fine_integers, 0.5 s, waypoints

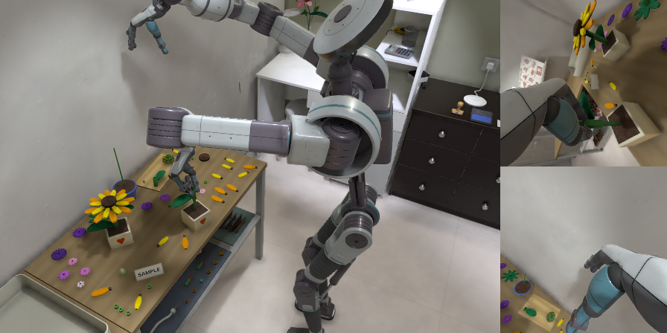R 805 -133 633, 0 0 -100, 100 0 0, 119, tips 21 -14 152, 30 130 154, 6 130 155. L 548 131 185, -55 23 -80, -35 -94 -3, 4, tips 21 -34 154, 25 -64 155, 9 -54 89. Base. Camera -27 1146 1271, 24 -73 -64, -95 -31 0
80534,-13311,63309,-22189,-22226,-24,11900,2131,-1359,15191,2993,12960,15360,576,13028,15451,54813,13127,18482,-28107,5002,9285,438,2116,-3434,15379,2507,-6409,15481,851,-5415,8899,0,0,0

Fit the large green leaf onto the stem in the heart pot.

80527,-13317,63258,-22184,-22222,-21,11900,2124,-1353,15192,2996,12954,15362,572,13023,15453,54616,13129,13234,-27679,4908,10259,0,2184,-4058,15271,2462,-6388,15436,854,-5418,8831,-24,12,-1
